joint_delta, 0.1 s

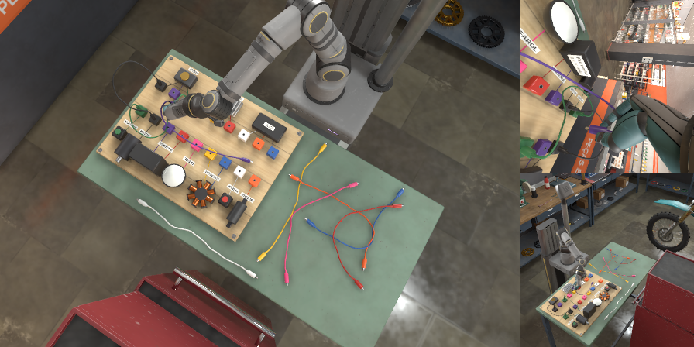R joints 60 19 39 102 99 -50 -142, 439 -336 175, -37 -63 -69, 86 -50 -1, 2, tips 12 28 104, 13 47 105, 6 38 53. Torso joints 531. Base. Camera 685 124 1159, -20 -12 -97, -53 85 0

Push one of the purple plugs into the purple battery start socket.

R448633465426396483566498t504519492i504481492m500500500 B500500500
